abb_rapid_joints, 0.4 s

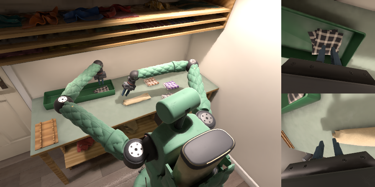R joints 103 34 -101 113 105 -56 -104, 681 59 101, 0 47 -89, -1 -88 -47, 29. L joints 99 36 -97 80 97 -88 -138, 923 203 99, 1 -1 -100, -4 -100 1, 18. Torso joints 456. Base. Camera -263 420 1045, 64 -36 -68, -45 -89 4
T_ROB_R: MoveAbsJ [103.5,34.0,-100.6,113.4,105.0,-55.7,-103.7], vmax, fine, tool0;
T_ROB_R: g_MoveTo 28.9;
T_ROB_L: MoveAbsJ [99.4,35.5,-97.4,80.3,97.5,-88.4,-138.2], vmax, fine, tool0;
T_ROB_L: g_MoveTo 18.2;
Set_torso [456.5];
Set_base [0.0,0.0,0.0];

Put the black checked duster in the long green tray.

T_ROB_R: MoveAbsJ [103.5,34.0,-100.5,113.3,105.0,-55.8,-103.8], vmax, fine, tool0;
T_ROB_L: MoveAbsJ [98.4,39.2,-98.6,79.6,96.5,-84.8,-136.8], vmax, fine, tool0;
T_ROB_L: g_MoveTo 9.0;
Set_torso [455.3];
Set_base [0.0,-0.1,0.0];
